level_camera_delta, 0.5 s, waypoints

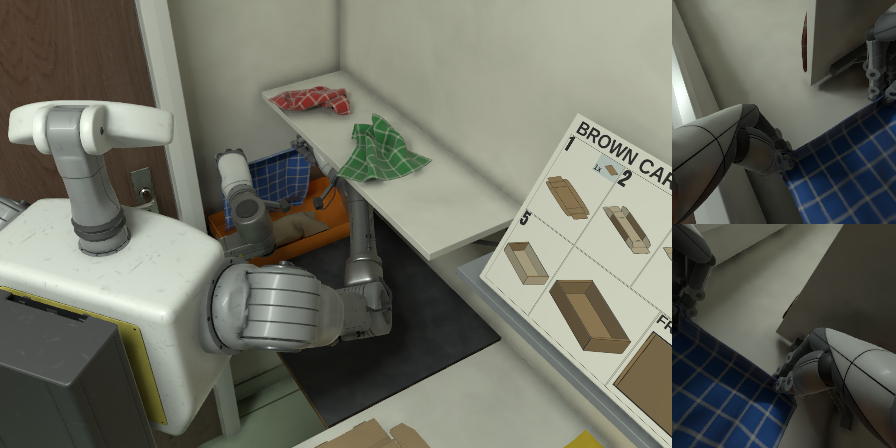R -98 884 1382, -53 37 76, -21 -93 30, 0, tips 17 43 136, 26 56 136, 6 54 135, -11 52 132. L -255 884 1289, -32 52 79, 20 85 -48, 0, tips 17 -43 135, 25 -54 136, 6 -52 135, -11 -51 131. Base. Camera 1108, 0 64 77, 100 1 0

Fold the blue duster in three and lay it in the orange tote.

R509512485493500495501t503520493i497488496m500496498r500500500 L508512485495500498500t502482493i498510496m500505498r500499500
